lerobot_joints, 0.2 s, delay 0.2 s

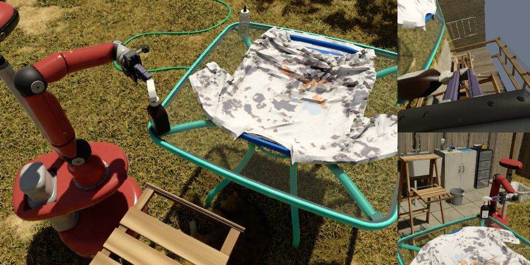R joints -4 -6 29 114 -82 96 19, 430 -6 915, 40 -91 -5, 1 -5 100, 16. Torso joints 185. Camera 413 -899 1633, 13 63 -77, 96 -28 -7
{"j1.pos": -3.8, "j2.pos": -6.4, "j3.pos": 28.8, "j4.pos": 114.2, "j5.pos": -81.6, "j6.pos": 96.2, "j7.pos": 19.4, "grip.pos": 14, "t1.pos": 184.6}

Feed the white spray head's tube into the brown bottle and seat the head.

{"j1.pos": -3.7, "j2.pos": -6.4, "j3.pos": 28.6, "j4.pos": 114.0, "j5.pos": -81.1, "j6.pos": 95.9, "j7.pos": 19.2, "grip.pos": 0, "t1.pos": 184.5}
